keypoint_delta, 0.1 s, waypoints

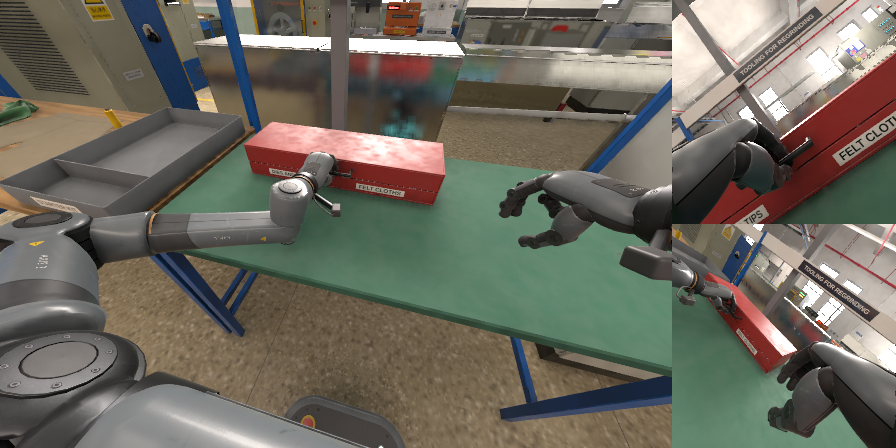R 291 254 246, -3 95 31, -12 -31 94, 34, tips 17 22 123, 26 72 124, 6 72 124, -13 40 67. L -14 355 531, 21 73 65, -20 68 -70, 0, tips 17 -47 121, 25 -59 124, 6 -55 124, -14 -42 56. Base. Head 14 46. Camera 423, 0 72 70, 100 0 0

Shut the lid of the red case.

R500499500499499504500502495t500500500i500500500m500500500r500500499 L500504498500500500500500500t501489495i499509497m500506497r500501500 B500500500 E502499
